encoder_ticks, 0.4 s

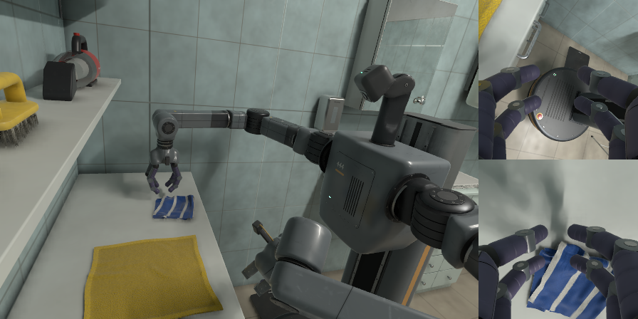R joints 98 72 -97 84 -92 90 2, 619 -464 913, 1 -8 -100, -99 -15 0, 24, tips 22 -21 176, 22 21 176, -22 25 176, -22 -28 177. L joints 76 82 -83 127 -59 67 -117, 396 92 955, -14 -63 -76, -86 -30 40, 45, tips 22 32 176, 22 -33 176, -22 -32 176, -22 32 176. Torso joints 553. Camera 690 588 1445, -32 -88 -35, -95 30 11
3163,2872,939,3000,1000,3077,2076,24,22,-21,176,22,21,176,-22,25,176,-22,-28,177,2917,2977,1109,3495,1375,2805,716,45,22,32,176,22,-33,176,-22,-32,176,-22,32,176,553

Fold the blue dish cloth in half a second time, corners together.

3174,2872,949,3000,1001,3097,2075,24,22,-22,176,22,22,176,-22,22,176,-22,-22,176,2916,2978,1109,3496,1375,2805,716,46,22,32,176,22,-33,176,-22,-32,176,-22,32,176,553
